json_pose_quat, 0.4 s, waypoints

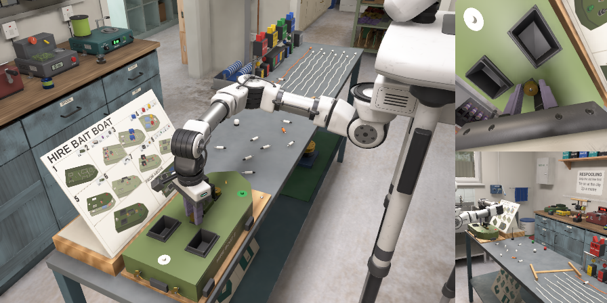R 592 403 100, -1 0 -100, 91 -42 -1, 32. Base. Camera 163 1028 790, 39 -74 -55, -89 -45 -2
{"arm": {"position": [0.592, 0.403, 0.100], "rotation": [0.002, -0.843, -0.537, 0.002], "gripper": 0.032}, "base": [0.000, 0.000, 0.000]}

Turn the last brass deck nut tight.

{"arm": {"position": [0.590, 0.404, 0.100], "rotation": [0.001, -0.509, -0.861, 0.003]}}
